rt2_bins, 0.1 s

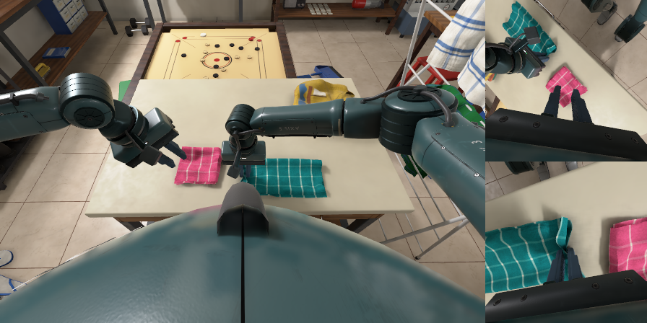R 451 -6 793, 0 -3 -100, 3 100 -3, 8. L 392 150 948, 19 -34 -92, -44 81 -39, 22. Base. Head 0 55. Camera 100 0 1352, 57 0 -82, 0 -100 0

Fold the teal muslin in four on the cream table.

0 128 127 130 129 128 127 245 128 128 128 128 128 128 205 128 128 128 128 128
